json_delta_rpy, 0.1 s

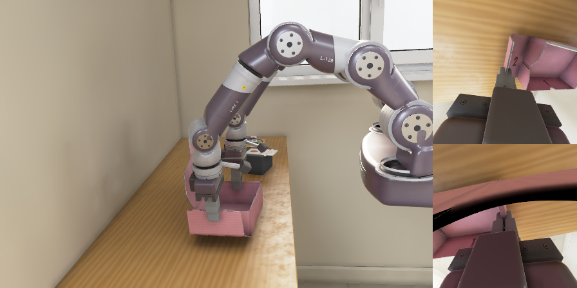R 520 -101 67, 2 0 -100, 4 -100 1, 9. L 502 211 103, 1 -22 -98, 5 -97 22, 2. Base. Camera 186 1190 554, 28 -93 -25, -96 -28 -6

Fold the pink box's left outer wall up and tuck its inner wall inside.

{"right": {"grip": 0.00}, "left": {"position": {"x": 1.0, "y": -14.7, "z": 9.5}, "rotation": {"roll": 4.6, "pitch": 0.2, "yaw": 0.1}, "grip": 0.00}}
